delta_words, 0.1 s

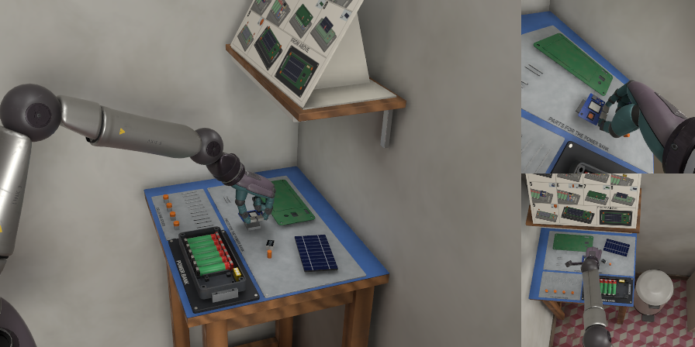R -6 725 1165, 3 100 0, 94 -3 35, 15, tips 15 25 124, 16 68 125, 7 43 67, -9 40 59, -21 39 53. Base. Camera 771, 0 47 89, 100 0 0

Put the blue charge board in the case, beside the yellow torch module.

R left 16 up 17 near 57 tipnear 2 tipright 1 close 15t501512497i502487497m500500498r499501499l500500499
